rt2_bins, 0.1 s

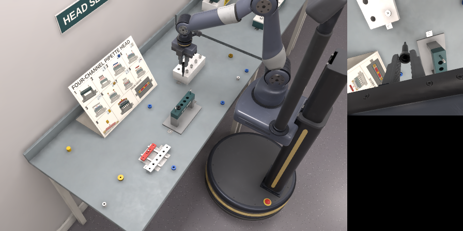R 463 154 208, 0 -1 -100, -100 -1 0, 20. Base. Camera -124 1115 1262, 34 -51 -79, -83 -56 1

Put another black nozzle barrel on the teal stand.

0 119 144 130 128 128 128 219 128 128 128
